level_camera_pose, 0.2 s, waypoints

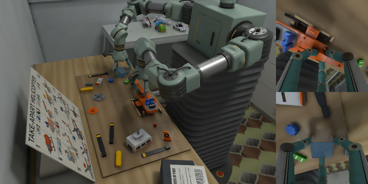R -96 655 1116, 0 100 0, 53 0 85, 64, tips 0 -40 146, 35 20 146, -34 19 147. L 31 619 869, -2 100 0, -98 -2 17, 26, tips 0 20 146, 18 -11 146, -19 -12 146. Base. Camera 686, 1 58 81, 100 -2 0
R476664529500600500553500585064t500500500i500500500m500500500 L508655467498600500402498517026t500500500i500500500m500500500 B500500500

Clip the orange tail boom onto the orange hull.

R476664529500600500553500585049t500506499i493495499m506496499 L508655467498600500402498517029t500501500i502499500m498499500
